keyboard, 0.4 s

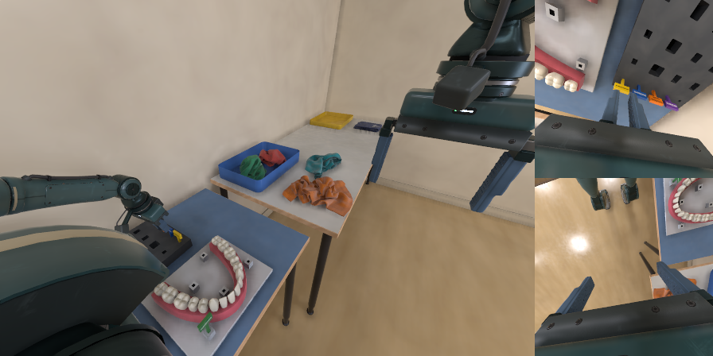R 219 152 230, 0 100 0, -82 0 58, 110. L -358 493 484, 12 96 25, -92 1 40, 17. Base. Camera 646, 0 52 85, 100 0 0

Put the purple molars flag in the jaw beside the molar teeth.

L> a21 w22 q16
